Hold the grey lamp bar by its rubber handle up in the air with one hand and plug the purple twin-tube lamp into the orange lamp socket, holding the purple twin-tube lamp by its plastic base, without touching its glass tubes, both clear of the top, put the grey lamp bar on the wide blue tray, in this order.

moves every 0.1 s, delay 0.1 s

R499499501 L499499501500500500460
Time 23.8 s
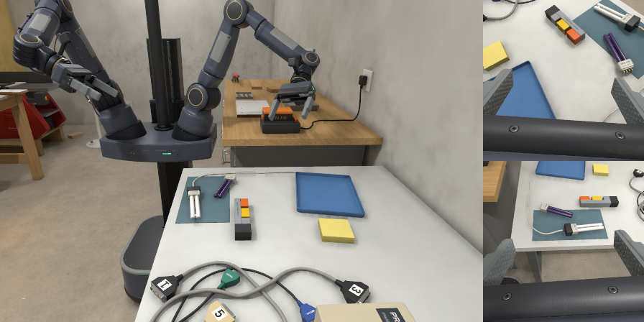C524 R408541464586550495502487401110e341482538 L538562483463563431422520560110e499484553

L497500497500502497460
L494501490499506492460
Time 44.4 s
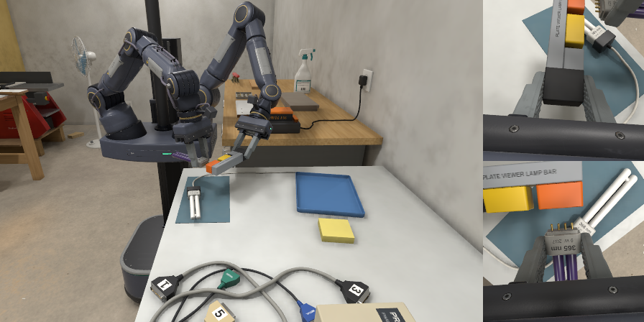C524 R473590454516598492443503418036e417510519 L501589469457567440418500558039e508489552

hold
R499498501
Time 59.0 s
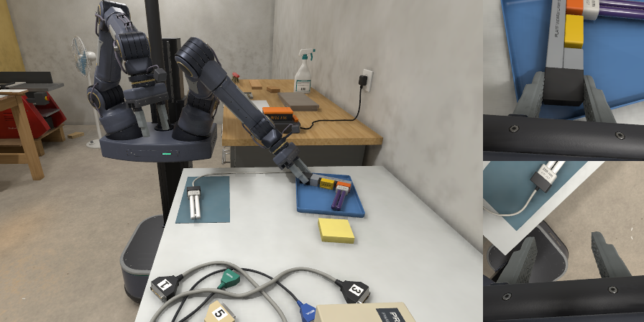C524 R442566455517598492443503418060e395490527 L559613476567566467456500410039e467517485

hold
hold
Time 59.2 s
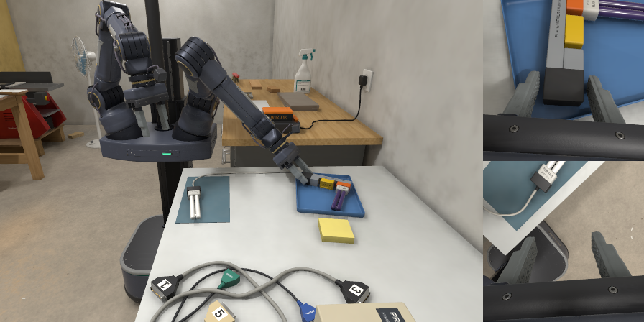C524 R442566456517598492443503418060e395490527 L559613476567566467455500410052e467517485

hold
L498491501e496495503
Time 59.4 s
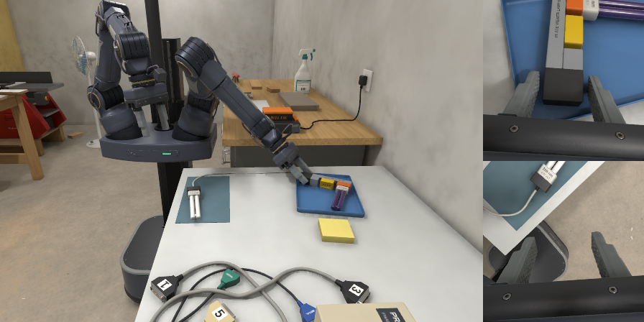C524 R442566455517598492443503418060e395490527 L559613476567566467455500410052e467517485

L496475502e488484510
L492461504e481473519
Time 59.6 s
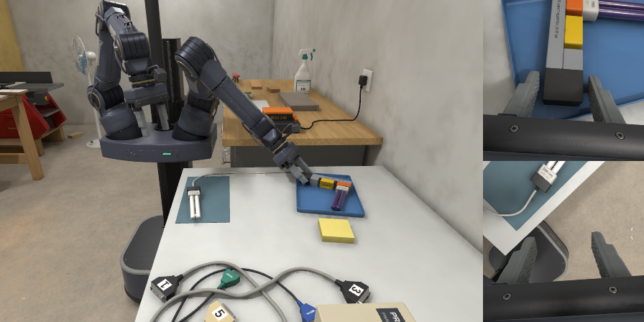C524 R442566455517598492443503418060e395490527 L559612476567566467455500410052e466516486

L487455507e480463529
L485458509e484460536
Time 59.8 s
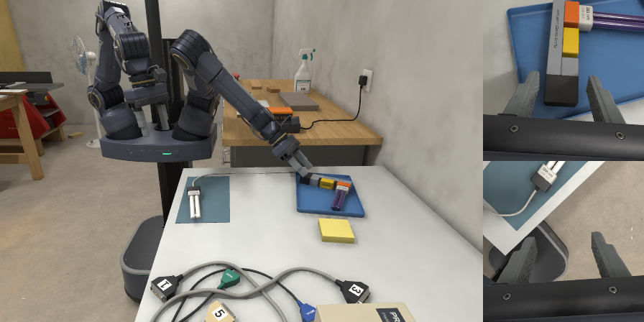C524 R442566455517598492443503418060e395489527 L558604477567566467455500411052e462510490

L486465508e488465537
L489475506e491475529
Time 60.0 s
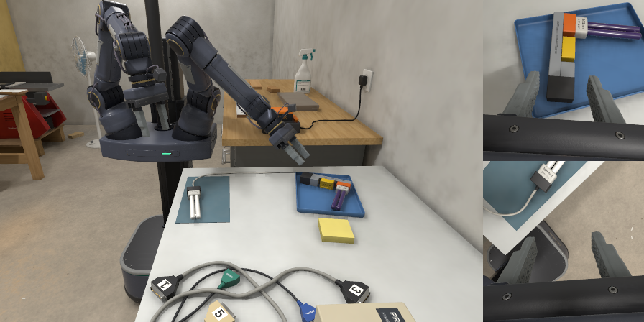C524 R441566456517598492443503418060e395489527 L554595479567566467455500411052e459501497

L494488503e496490513
Le499498502
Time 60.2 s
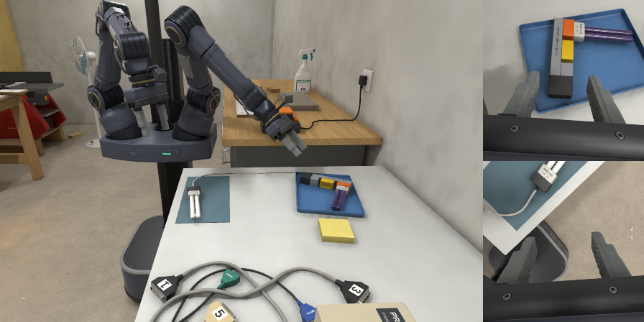C524 R442566456517598492443503418060e395490527 L552589480567566467455500411052e457495505

hold
hold
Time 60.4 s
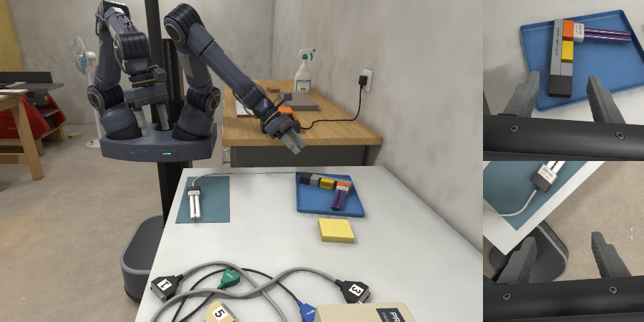C524 R442566455517598492443503418060e395490527 L552588480567566467455500410052e456494505

hold
hold
L499500502
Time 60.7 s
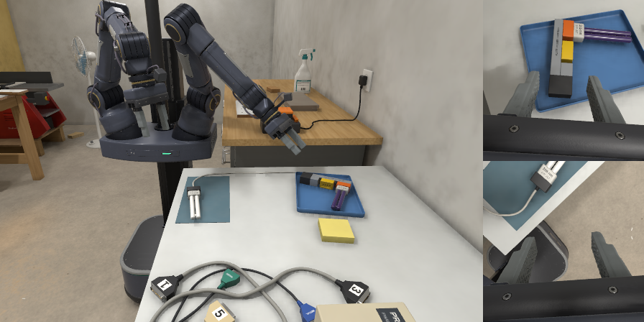C524 R442566456517598492443503418060e395489527 L552588480567566467455500410052e456494505

hold
hold
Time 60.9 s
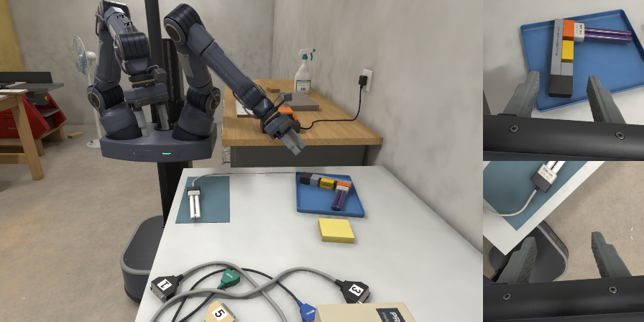C524 R442566456517598492443503418060e395489527 L552588480567566467456500410052e456494505

hold
hold
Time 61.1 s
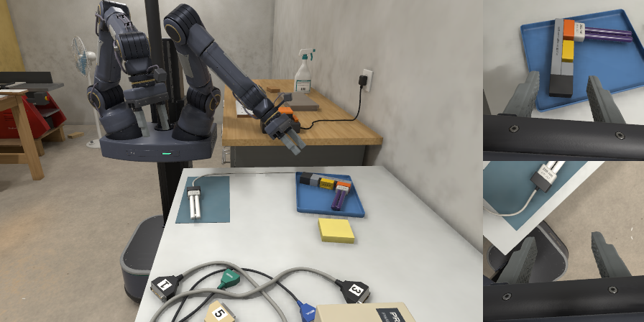C524 R442566456517598492443503418060e395489527 L552589480567566467456500410052e456495505

hold
hold
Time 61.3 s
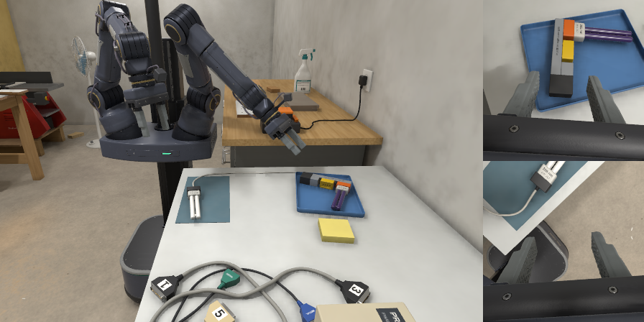C524 R442566456517598492443503418060e395489527 L552588480567566467455500410052e456495505

hold
hold
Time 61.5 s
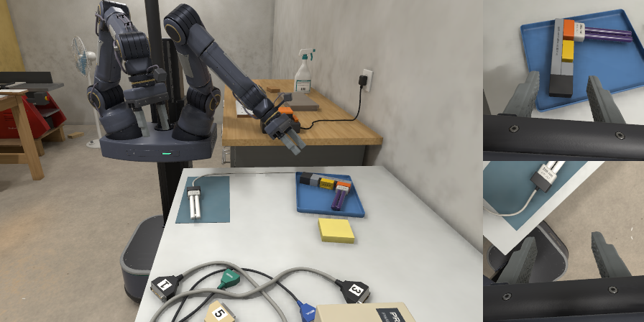C524 R442566456517598492443503418060e395489527 L552588480567566467455500410052e456495505

hold
hold
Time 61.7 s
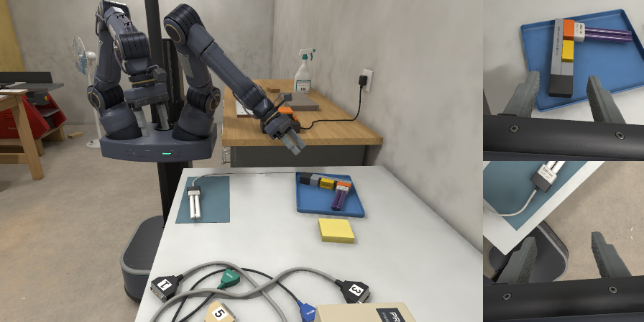C524 R442566456517598492443503418060e395489527 L552588480567566467455500410052e456495505

done
